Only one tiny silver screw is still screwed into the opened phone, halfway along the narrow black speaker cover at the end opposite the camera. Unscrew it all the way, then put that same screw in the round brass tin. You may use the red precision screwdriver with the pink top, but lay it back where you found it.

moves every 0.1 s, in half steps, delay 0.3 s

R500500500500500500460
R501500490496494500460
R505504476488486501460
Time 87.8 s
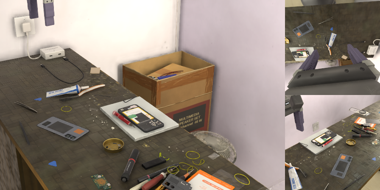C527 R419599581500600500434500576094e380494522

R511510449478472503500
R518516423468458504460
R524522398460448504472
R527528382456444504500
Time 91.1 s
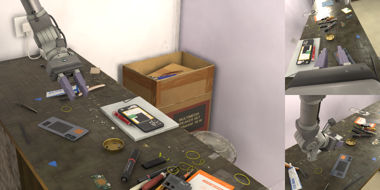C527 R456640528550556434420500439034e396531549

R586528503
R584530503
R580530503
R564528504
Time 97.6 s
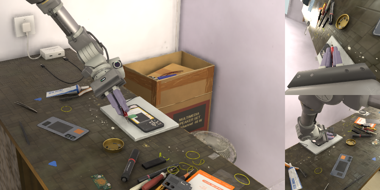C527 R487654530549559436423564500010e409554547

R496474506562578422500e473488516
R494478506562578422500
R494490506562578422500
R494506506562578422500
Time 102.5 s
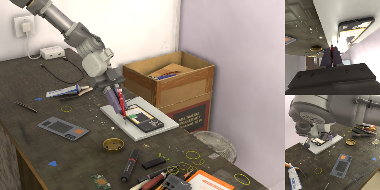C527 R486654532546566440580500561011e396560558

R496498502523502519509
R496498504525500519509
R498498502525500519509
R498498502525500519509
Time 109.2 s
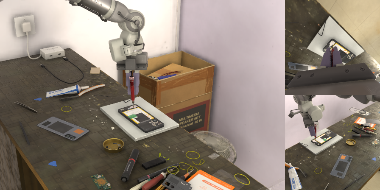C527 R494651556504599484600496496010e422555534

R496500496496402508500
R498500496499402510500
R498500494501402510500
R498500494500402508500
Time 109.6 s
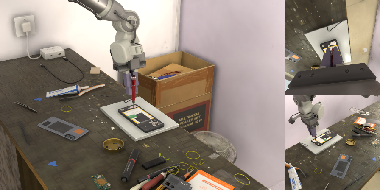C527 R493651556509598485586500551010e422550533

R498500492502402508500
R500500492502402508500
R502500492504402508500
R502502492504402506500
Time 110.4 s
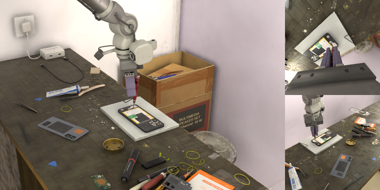C527 R492651553510599499483502598010e428542518

R506502494508402502500
R506502494508402500500
R506502496508402498500
R506502496508402498500
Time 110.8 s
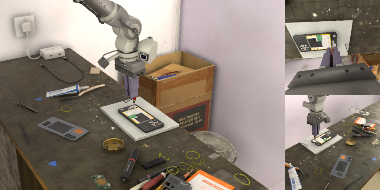C527 R493651552506599509429498571010e433543508

R506502498508402496500
R506502498508402496500
R506502500508402494500
R504502500506404494500
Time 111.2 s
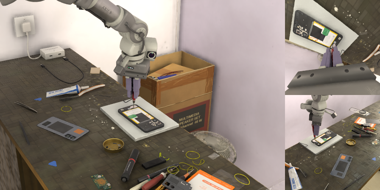C527 R494651551499599515402497518010e437548500

R504502502504404492500
R502502504502404492500
R502502504502404492500
R502502504500412492500
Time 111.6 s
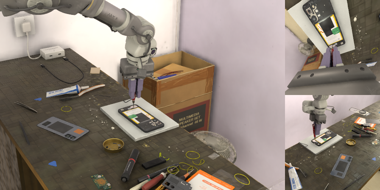C527 R495651551493598516408500460010e439554496

R500500504500426492500
R500492504498452494500
R500484502500484498500
R500484498500536504500e501488488
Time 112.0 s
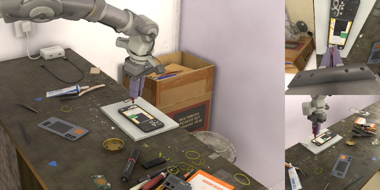C527 R495651552489599512445505416010e439560498

R498490494500582508500e503480478
R496498494501612510500
R496498496499622510500
R494498496497624510500
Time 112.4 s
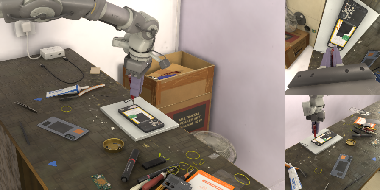C527 R496649552490599510458505409010e439559498

R496498496494624508500
R494498500494624506500
R492498502492624506500
R492498504490626505500
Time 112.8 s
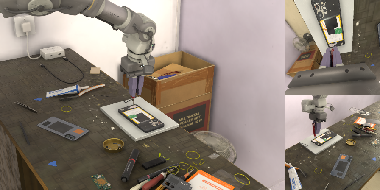C527 R495649551493598516409500458010e439554496

R492498504490626503500
R492498506488626499500
R492498506490626499500
R495498510490628497500
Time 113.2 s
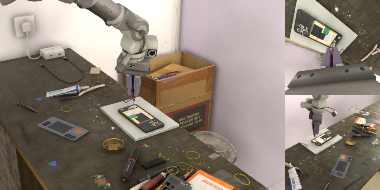C527 R494649551500599514406495532010e436546500

R497498510490628495500
R497498510492626492500
R497500510492626492500e468516568
R498500508495626490500
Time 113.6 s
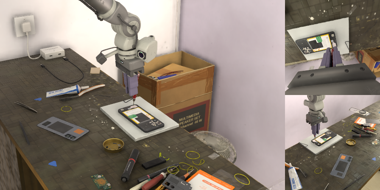C527 R493649553508600505455499589010e430540513

R500500508495626490500
R502500508499624490500
R502502506502624492500
R504500504504624492500
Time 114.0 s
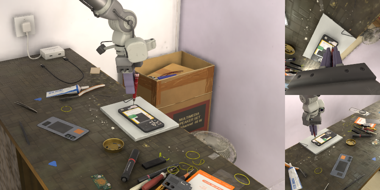C527 R492649554512599493530504595010e425542525

R504500502506624492500
R504500500508624492500
R506500500508618494500
R504498498506582498500
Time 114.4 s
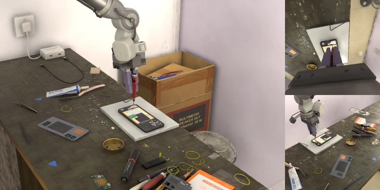C527 R493649555508599485588500548010e422549532

R502498498504542500500
hold
hold
R500500500
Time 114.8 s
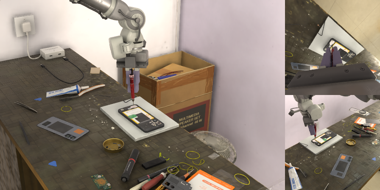C527 R494649556502599485598495481010e423555533

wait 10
R500502500
R500504500
R500506498
R500506498
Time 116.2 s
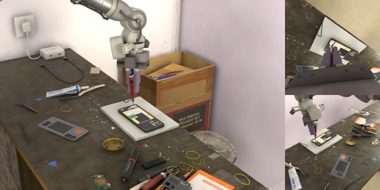C527 R494649555501599486597496476010e423555533

hold
R500502500
R500502500
hold
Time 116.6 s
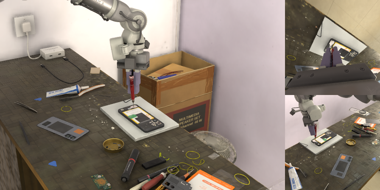C527 R494650555501599486597496476010e423556533

hold
R498500500
hold
hold
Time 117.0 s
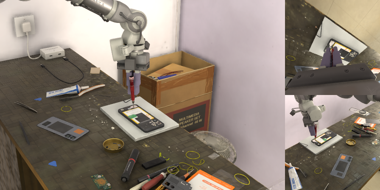C527 R494651555501599486597496476010e423556533

hold
R500502500500496500500
R498502500498480500500
R498502500496460502500
R496502500494434504500
R496502500494418506500
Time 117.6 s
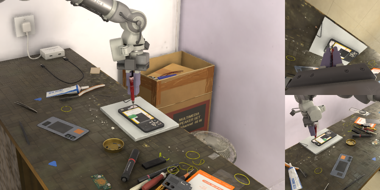C527 R494651555501599486597495476010e423556533

R494502500494406506500
R494502498494404506500
R496502498496402506500
R496502496496402508500
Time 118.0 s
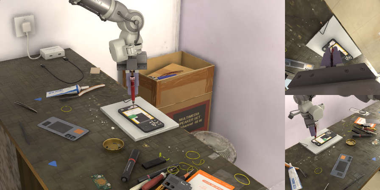C527 R493651555505599484600497509010e422554533

R498500496499402510500
R498500494499402510500
R498500494500402508500
R498500492502402508500
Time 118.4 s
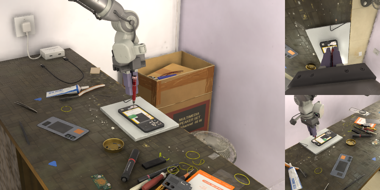C527 R493651555510598486577501563010e422549532

R500502492502402508500
R502502492504402508500
R502502492504402506500e532492436
R502502492506402506500e532498432
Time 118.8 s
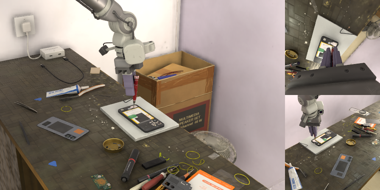C527 R492651554512599492528504596010e424544526

R504502492506400506500
R504502492508400504500
R506502492508400502500
R506502492510402501500
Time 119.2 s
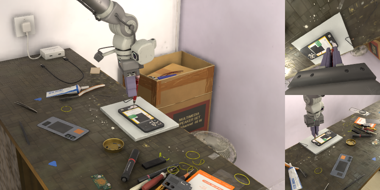C527 R493651553510599501468502595010e429542516

R506502494508402502500
R506502494508402500500
R506502496508402496500
R506502496508402496500
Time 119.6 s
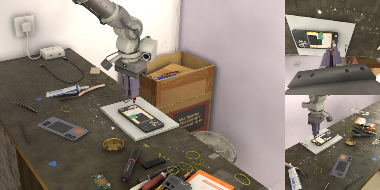C527 R493651552504599510420497559010e434544505

R506502498508404496500
R506502500506404494500
R504502500506404494500
R504502502504402492500
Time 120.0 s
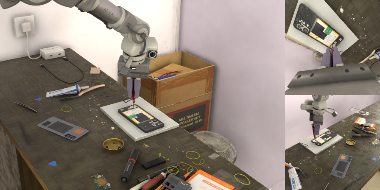C527 R494651551498599516400497503010e438550498

R504502502504402492500
R502502504502404492500
R502502504500414492500
R500500504500426492500
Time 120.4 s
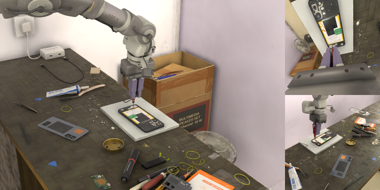C527 R495651551492598516415501447010e439556496

R500492504500452494500
R500484502500484498500
R500484498500536504500
R498490494500582508500
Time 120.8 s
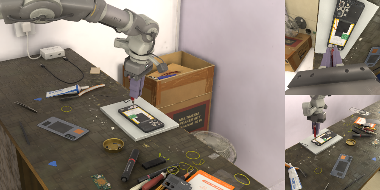C527 R496651552489599511455505411010e439560498

R498498492501612510500e503472474
R496498496499622510500
R494500496497624510500
R494498498494624508500
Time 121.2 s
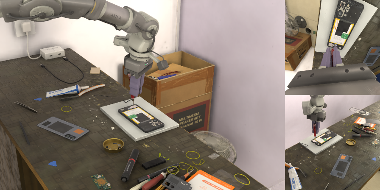C527 R496649552490599512445505417010e439558497

R494498500492624508500
R494498502492624506500
R492498504490626505500
R492498504490626501500
